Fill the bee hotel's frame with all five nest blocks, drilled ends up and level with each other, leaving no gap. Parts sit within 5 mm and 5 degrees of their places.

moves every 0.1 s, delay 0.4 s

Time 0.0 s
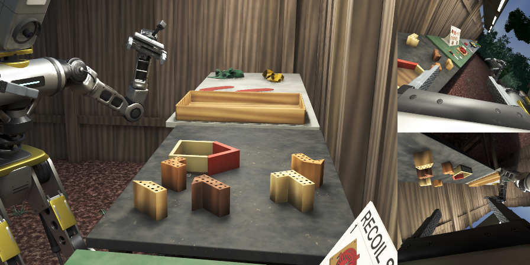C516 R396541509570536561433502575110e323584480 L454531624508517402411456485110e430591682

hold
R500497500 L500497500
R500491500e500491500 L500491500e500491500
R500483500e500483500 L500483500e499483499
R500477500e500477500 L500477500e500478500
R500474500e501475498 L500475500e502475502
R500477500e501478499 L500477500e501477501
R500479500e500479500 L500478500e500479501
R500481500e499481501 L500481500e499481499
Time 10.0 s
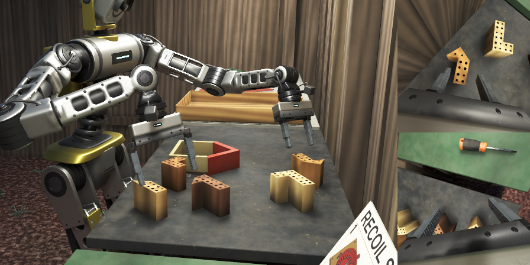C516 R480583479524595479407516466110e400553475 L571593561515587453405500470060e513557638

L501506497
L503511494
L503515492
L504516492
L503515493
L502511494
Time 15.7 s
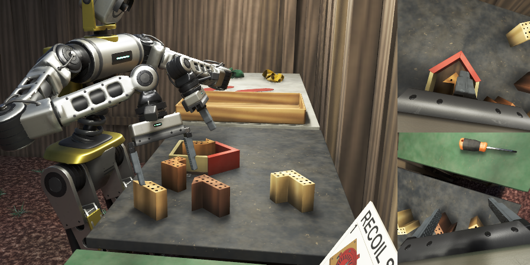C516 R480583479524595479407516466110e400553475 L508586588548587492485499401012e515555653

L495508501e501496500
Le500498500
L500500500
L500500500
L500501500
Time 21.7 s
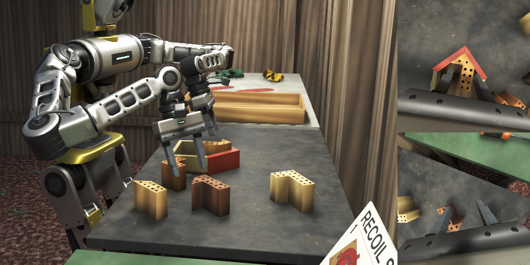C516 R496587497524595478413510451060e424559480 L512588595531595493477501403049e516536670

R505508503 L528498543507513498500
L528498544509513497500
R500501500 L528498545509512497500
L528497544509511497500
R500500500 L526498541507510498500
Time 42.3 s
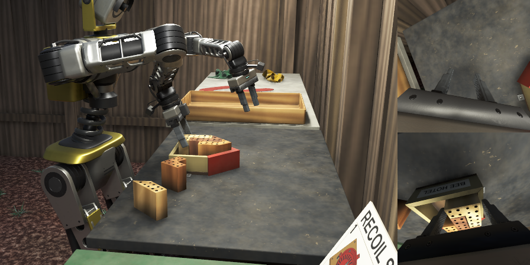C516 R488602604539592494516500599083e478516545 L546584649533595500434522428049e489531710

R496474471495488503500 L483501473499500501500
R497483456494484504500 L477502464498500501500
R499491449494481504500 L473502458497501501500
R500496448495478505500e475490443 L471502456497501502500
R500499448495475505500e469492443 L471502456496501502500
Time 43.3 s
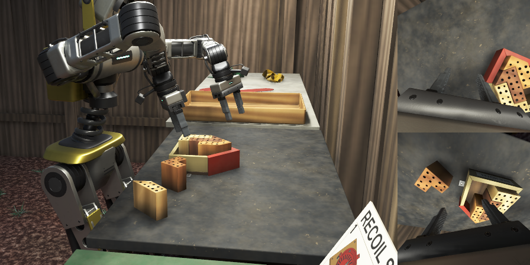C516 R485586572532595499467512594083e464503510 L527585621530595493433516428060e502533698

R499498446486471501500e462500475 L471501456495501503500e517506456
R498499447484472501500e463511476 L470503456497501503500
R497499446483472503500e462520477 L471503456
R497498445484473504500e460526479 L472502456
R496498445485474504500e459524483 L472502457
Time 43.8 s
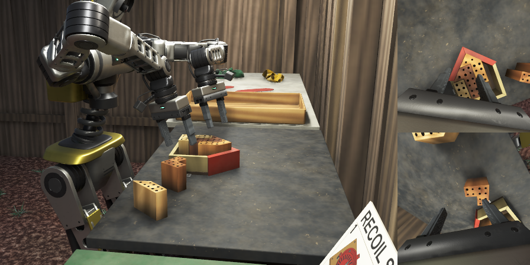C516 R485585542528596498423524559083e440502487 L511586596524595482431504428060e514536678

R496499445486475505500e462521488 L471502457
R496499445488477506500e465520492 L472503457
R496499446490479506500 L473504457
R496499449492482505500 L475507459
R497499454494485504500 L478510463
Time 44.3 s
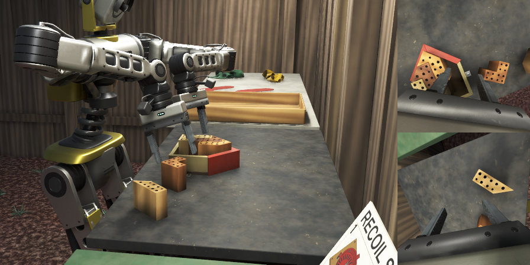C516 R483584511528595484404529506083e417513475 L495587571522596481431501428060e519539647

R498498465496489503500 L486511474499500501500
R499498477498494502500 L493511485
R500499489 L498507494
hold
R500500500499500500500
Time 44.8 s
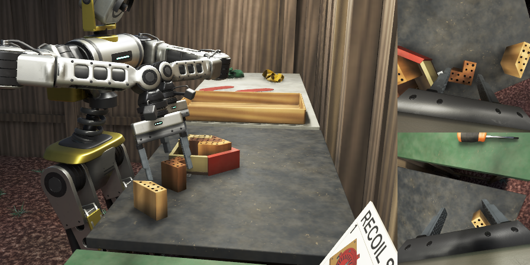C516 R481584484525595479406518469083e400521472 L481591549522596481431501428060e512541620

hold
L501501500499500500500
L503508498
L504516497
L504519497
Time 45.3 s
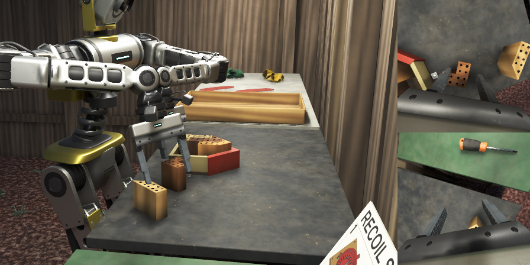C516 R481584479524595478407516466083e398522473 L480594547521596480431500428060e510543616

L503517497499500500500
L503515497
L503513498
L502507499
hold
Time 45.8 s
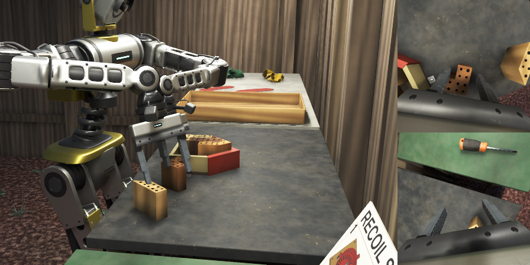C516 R481584479524595478407516466083e398522473 L482600545521596479431500428060e510546617

hold
hold
L500500500500500500460
L500500500500500500460
L500500500500500500460
L500500500500500500490
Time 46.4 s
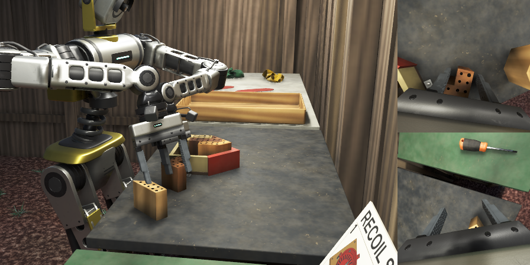C516 R481584479524595478407516466083e398522473 L483605545521595479431499428060e509548617

L500500500500500500490
L500500500500500500490
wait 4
L500492500500501500500
L500482500500503500500
L500469500500508500500
L499460502500515500500
L499456509500521500500
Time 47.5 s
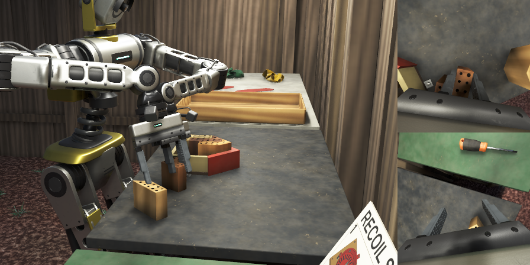C516 R481584479524595478407516466083e398522473 L483605545521595479431499428034e509548617

L498457518500526500500
L498467529501528500500
L499479538501529500500
L499490544500529500500
L499498548500528500500
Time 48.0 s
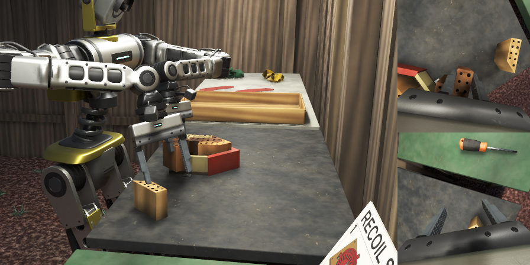C516 R481584479524595478407516466083e398522473 L482587546516595474417499445034e513539621

L499503546501524500500
L499507541501518500500
L499510528501511500500
L500510516501505500500
L500507507
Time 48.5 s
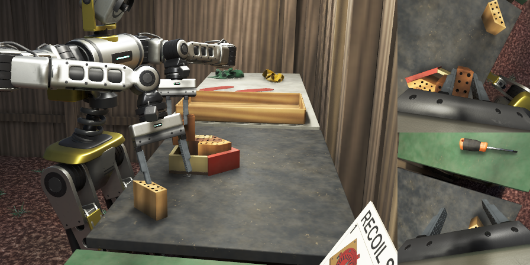C516 R481584479524595478407516466083e398522473 L482577570500595470400500501034e519536650

hold
L500500500500500500500
hold
hold
L501502500
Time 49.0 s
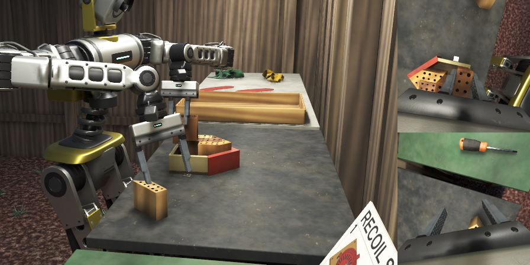C516 R481584479524595478407516466083e398522473 L481581581495596471401500516034e518538660

L501505500500501500500
L500507500
L500509500
L501509501
L502509502
L501509503
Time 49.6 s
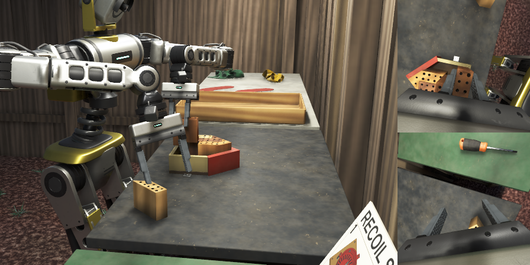C516 R481584479524595478407516466083e398522473 L482583581495595471401500517034e518539660

L501508502
L501508501
L501509500
L500512500
L499515500
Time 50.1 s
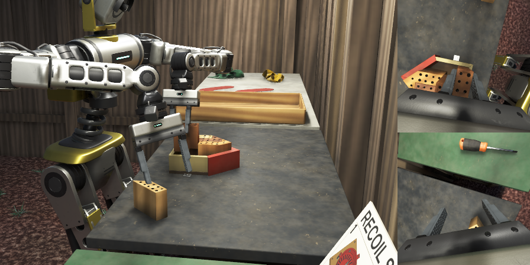C516 R481584479524595478407516466083e398522473 L482588582495595471401500517034e517542662

L499516500
L499517500
L500515500
L499512500
L500508500
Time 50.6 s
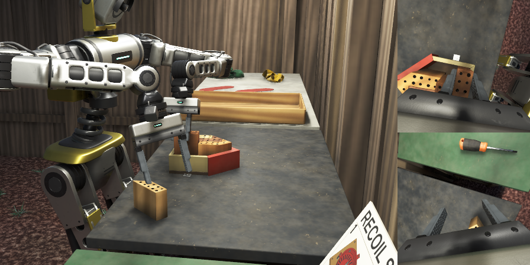C516 R481584479524595478407516466083e398522473 L482595582495596471401500517034e517546663

L500505500e500500500
L500502500e501498500
Le500500499
hold
L500500500
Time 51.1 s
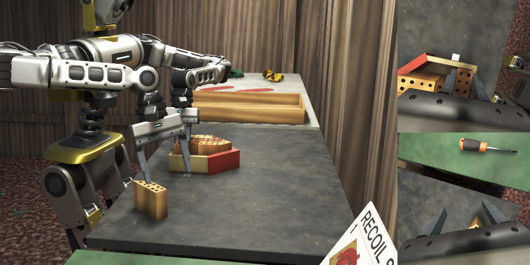C516 R481584479524595478407516466083e398522473 L482602582495595471401500517034e515550663

L500500500500500500514
L500500500
hold
hold
hold
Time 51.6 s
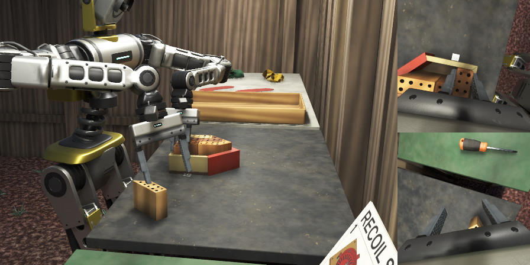C516 R481584479524595478407516466083e398522473 L482602582495595471401500517034e515550663

hold
R497502506501498501477 L500491501
R494503514501496503500 L501481503
R489504523502493506500 L505473508501500499500
R486506531504490508500 L512470514502500498500
R483509537506486510500 L523474523503499495500
R481511540507483512500 L534482532504498492500e493477533
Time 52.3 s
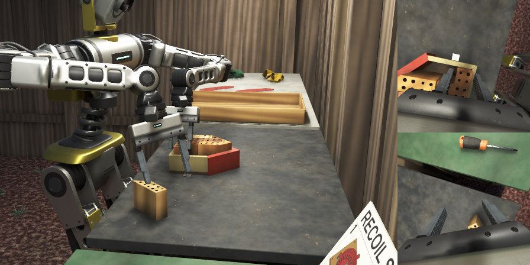C516 R480584481524595480408515464083e398523473 L482599582495595471401500517048e516549663

R482513537508485513500 L540490536506498489500
R485514530508488511500 L542496537507499488500
R490514519505493507500 L542498537507499488500
R495511510503497504500 L541498538506498489500
R498506504 L540498539505499493500
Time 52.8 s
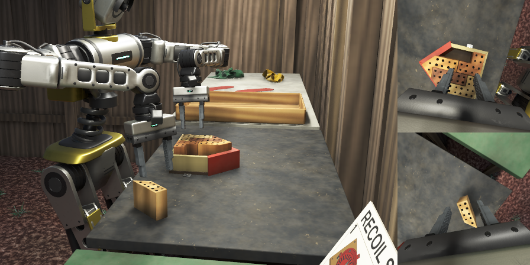C516 R471589500509599493418504443060e401522472 L494586594505597476402509515048e515539674

R500502501 L538498540505499496500
L536498540505499497500
L535499541505499497500
L535499542505499497500
L535498541505500496500
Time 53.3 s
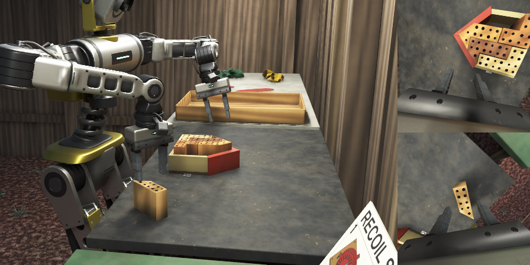C516 R467594507500600500423500436060e407522472 L517585615523596487404525515048e506534693

L533498539505500496500
L530498535504499496500
L523498527502499497500
L515499518501500498500
L508500508501500499500
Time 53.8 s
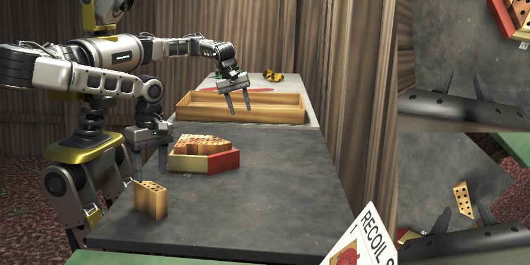C516 R467594508500600500423500436060e407522472 L537584638529596496406529516048e494533706

hold
hold
hold
R500505500500499500500
R499511500
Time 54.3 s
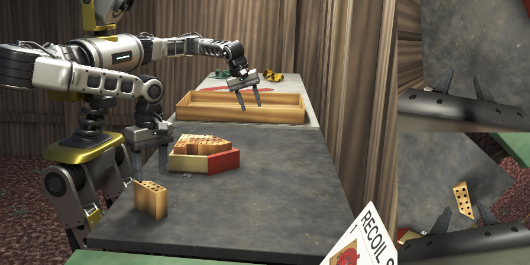C516 R467594507500600500423500436060e407522472 L546584649532595499407532517048e489532710

R499513500
R500512500499500499500
R500511500
R499510500
R499506500
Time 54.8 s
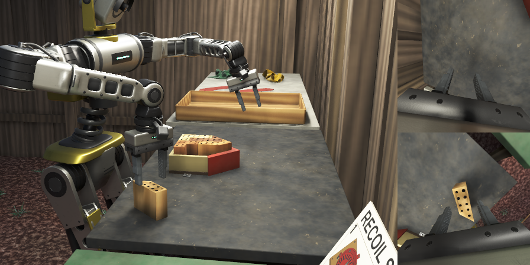C516 R467597507500600500424500436060e407522472 L546584649532595500407532517048e489532710

hold
hold
R500500500500500500460
R500500500500500500460
R500500500500500500460
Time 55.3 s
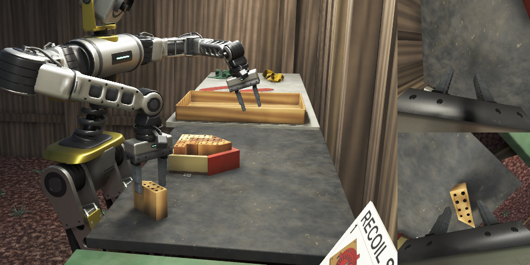C516 R467602507500600500424500436060e408524472 L546584649532595500407532517048e489532710

R500500500500500500490
R500500500500500500490
R500500500500500500490
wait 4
R500490500500501500500
R500479500500504500500
R502466503500513500500
R503457506500522500500
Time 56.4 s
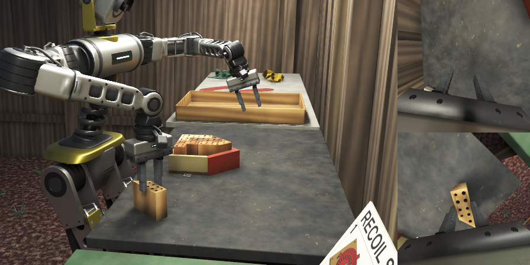C516 R467602507501600500424500436033e408524472 L546584649532595500407532517048e489532710

R506457514500528500500
R509464522500530500500
R512474528500531500500
R514482531501532500500
R514490532501533500500
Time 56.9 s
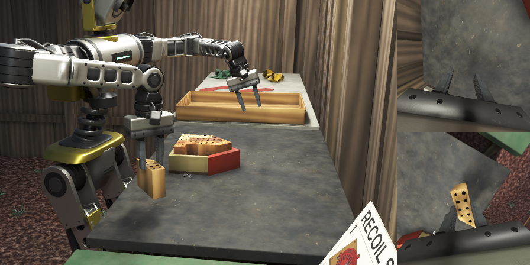C516 R468586509501600500410500457033e406521472 L546584649532595500407532517048e489532710

R514495532500533500500e534483513
R514498532500532500500e534483515
R514499532501532500500e532486516
R514500532501532499500e531488518
R513501532500532499500e531489521
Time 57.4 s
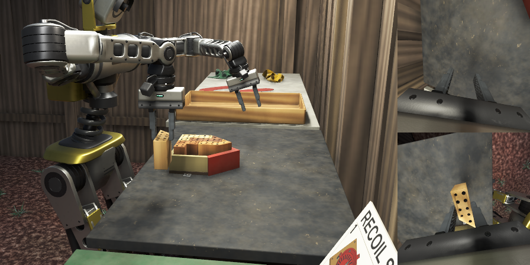C516 R475575526500600500401500516033e421512476 L546584649532595500407532517048e489532710

R514500532500532500500e530489522
R514499532500533500500e529490524
R514499533500533500500e528490527
R515500536500532499500e527490530
R516499538500532499500e527491533 Le499497501
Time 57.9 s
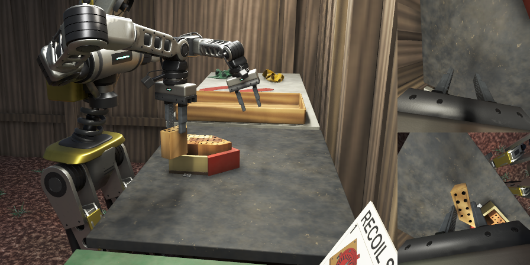C516 R482575544500600500428500570033e439504486 L546584649532595500407532517048e489532710

R517500540501532500500e526492536
R518502541501529500500
R517505540500525499500
R512508529500517499500
R507510517500509500500
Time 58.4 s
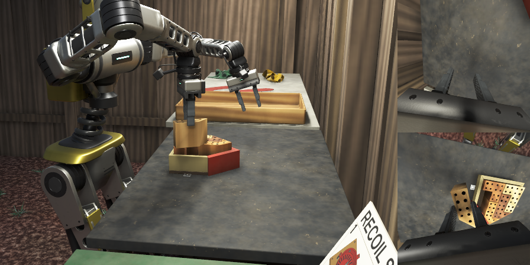C516 R491575564500600500482500598033e455498502 L546584649532595500407532517048e489532710

R503506506
R501502501
hold
hold
R500502500
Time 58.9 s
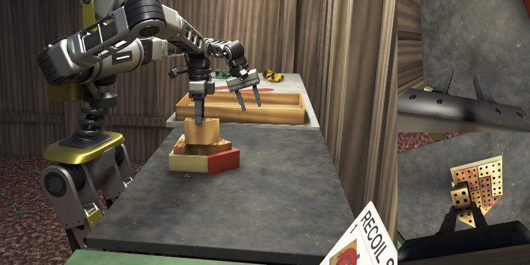C516 R498579579500600500516500599033e466498519 L546584649532595500407532517048e489531710

R500505500500501500500
R500507500
R500509500
R499510502
R498510503
R498508503
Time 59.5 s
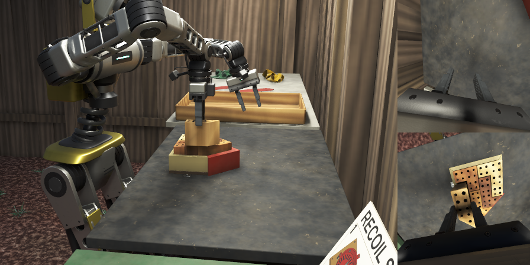C516 R498580579500600500516500599033e467499520 L546584649532595500407532517048e489531710

R499507502
R500508501
R500509501
R500512500501500500500
R500515500
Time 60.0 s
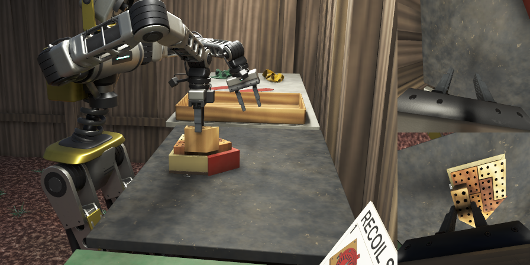C516 R497585580500600500517500599033e469501521 L546584649532595500407532517048e489531710

R500517499
R500516499
R500512499
R500509499
R500504500501500500500
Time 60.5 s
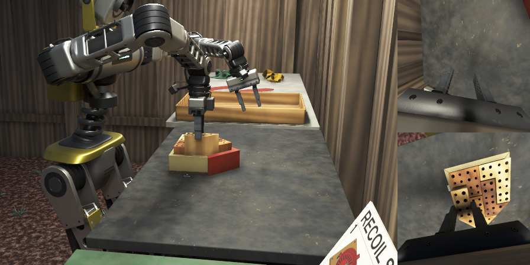C516 R497591581500600500516500599033e470505522 L546584649532595500407532517048e489531710

R500501500
hold
hold
R500501500499500500515
hold
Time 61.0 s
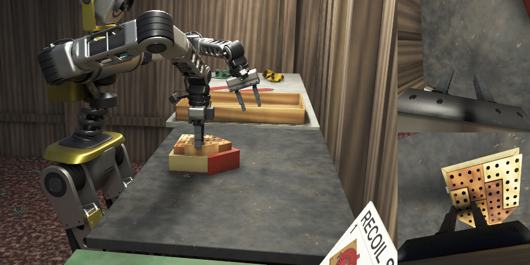C516 R497597580500600501517499599033e472508522 L546584649532595500407532517048e489531710

hold
hold
R500501500
hold
hold
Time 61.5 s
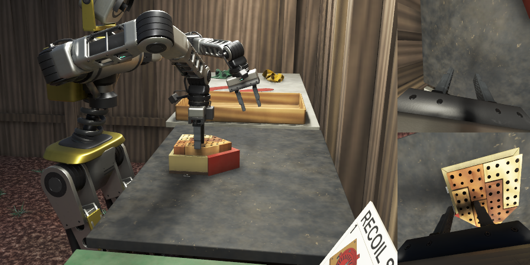C516 R497597580500600501517499599048e472508522 L546584649532595500407532517048e489531710

R500494500500500500540
R500485498500500499540
R501475493501500495540
R501468487501500491523
R502466478501500488500
R502468470501500487500e469474471
R500471465500501489500e466478470
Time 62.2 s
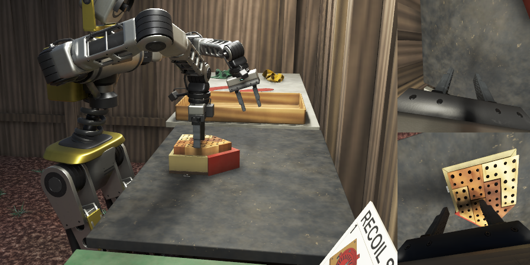C516 R497594580501600501517499599086e471506521 L546584649532595500407532517048e489531710

R499473463499501492500e466485470
R500475465499500493500e467491472
R500478470499500494500
R499484478499500496500
R499490486
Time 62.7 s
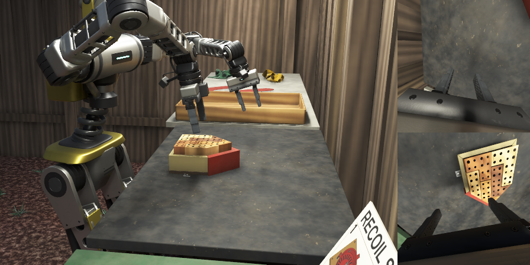C516 R498577567522598503516494598109e456493507 L546584649532595499407532517048e489531710

R500495493
R501499498500500500500
hold
hold
hold
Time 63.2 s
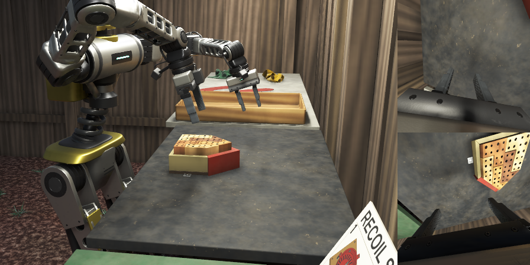C516 R497566552531595501516493599109e442490495 L546584649532595500407532517048e489531710

hold
hold
hold
hold
hold
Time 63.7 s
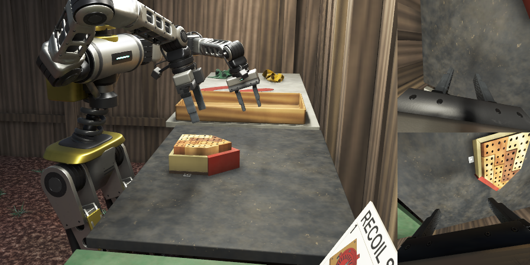C516 R498566552531595501516493599109e441490495 L546584649532595500407532517048e489531710

hold
hold
hold
hold
hold
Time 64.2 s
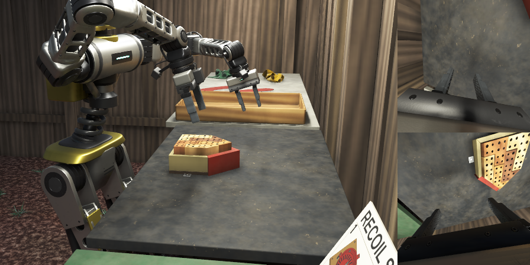C516 R498566552531595501516493599109e441490495 L546584649532595500407532517048e489531710

done
